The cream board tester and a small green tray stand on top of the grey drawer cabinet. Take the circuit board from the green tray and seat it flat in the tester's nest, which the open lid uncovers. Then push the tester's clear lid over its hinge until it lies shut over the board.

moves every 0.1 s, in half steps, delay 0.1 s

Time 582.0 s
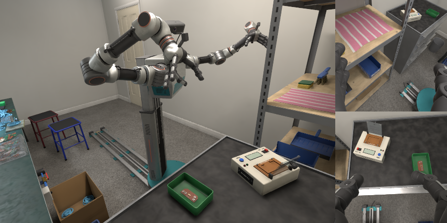C523 R518538409544574449424500435070t500449645i523603629m500537647r477603629e417529450 L654523584489549413401495510126t500576645i523426647m500426647r477426647e611552670

R487578440510550494500t500509500m500495500
R487580440512550492500t500509500
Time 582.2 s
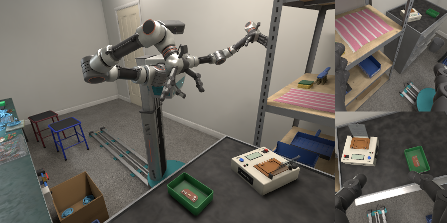C523 R516547402535575444413504451062t500454645i523603629m500533647r477603629e417528450 L655523584489549413401495510126t500576645i523426647m500426647r477426647e611552670

R487580440514548490500t500510500e518506480
R487580440516546488500t500502499m500496499e522512476
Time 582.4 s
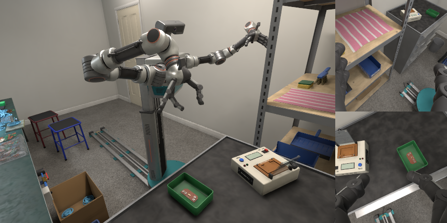C523 R514556395527577442405509469055t500459645i523603629m500531647r477603629e419527449 L654523585489548413401495510126t500576645i523426647m500426647r477426647e611552670

R489580438518546486500t500510498i500498502m500483496r500498502e524514474
R489580438520546486500t500504500i500500499m500501500r500500499e530516470
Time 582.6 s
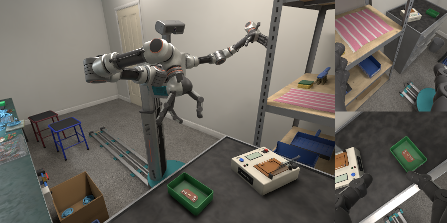C523 R513565388521580443402516487050t500462645i523602629m500529646r477602629e421528446 L655523584489549413401495510126t500576645i523426647m500426647r477426647e611552670

R489578440522546486500t500505500m500504501e532522469
R491574444526544488500i500501499r500501499
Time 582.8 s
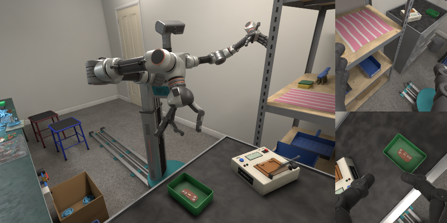C523 R511574381515584447402521506041t500466644i523601630m500524645r477601630e424530443 L654523584489549413401495510126t500576645i523426647m500426647r477426647e611552670

R493572446528544488500i500504496r500504496
R495568450530542490500i500504496r500504496
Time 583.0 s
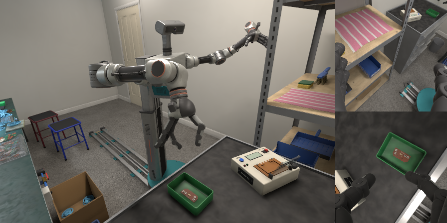C523 R510582375511588454406524525045t500467645i523600632m500529646r477600632e428533440 L654523584489549413401495510126t500576645i523426647m500426647r477426647e611552670

R495560454534540493500
R497556458536540497500
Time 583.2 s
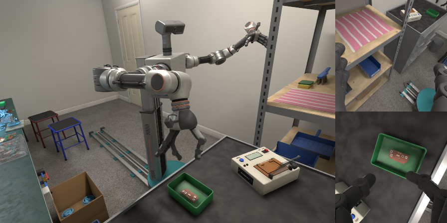C523 R509591369507594468414522547045t500467645i523600631m500530647r477600631e436538434 L654523584489549413401495510126t500576645i523426647m500426647r477426647e611552670

R499550460536536499500
R501542468534530501500
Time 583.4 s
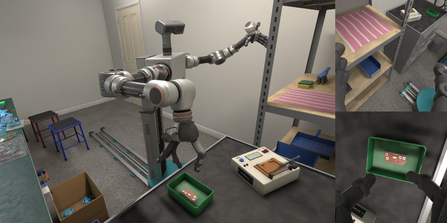C523 R509596365504597478420517558045t500467645i523600632m500530647r477600632e440540431 L654523584489549413401495510126t500576645i523426647m500426647r477426647e611552670

R502534476530524504500
R502524482522518504500
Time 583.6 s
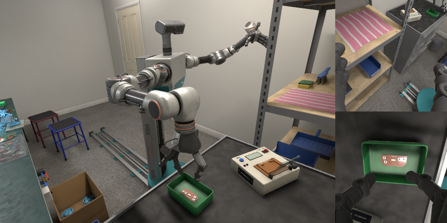C523 R509601362501600493428506570045t500467645i523600632m500530647r477600632e452548426 L654523584489549413401495510126t500576645i523426647m500426647r477426647e611552670

R500514490514512502500
R500506496506506502500
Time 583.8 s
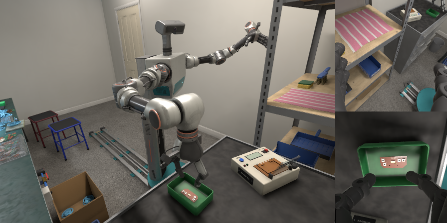C523 R510603361501600499431502573045t500467645i523600632m500530647r477600632e455550425 L655523584489549413401495510126t500576645i523426647m500426647r477426647e611552670

hold
hold
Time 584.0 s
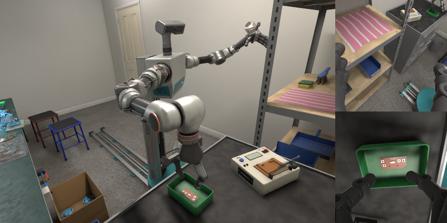C523 R509603361500600500433500574045t500467645i523600632m500530647r477600632e457552425 L654523584489549413401495510126t500576645i523426647m500426647r477426647e611552670

hold
R498514502
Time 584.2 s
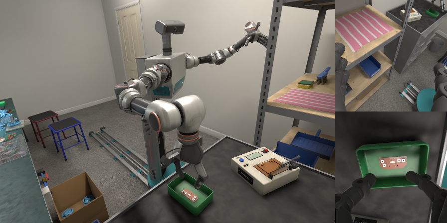C523 R509603361500600500433500574045t500467645i523600632m500530647r477600632e457552425 L654523584489549413401495510126t500576645i523426647m500426647r477426647e611552670

R496528502
R496538502
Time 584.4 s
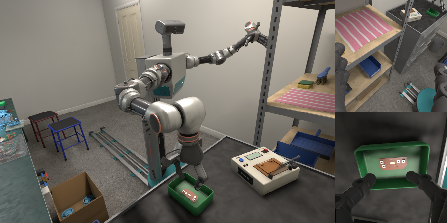C523 R509606361500600500433500574045t500467645i523600632m500530647r477600632e457551425 L655523584489548413401495510126t500576645i523426647m500426647r477426647e611552670

R496542502
R496540502
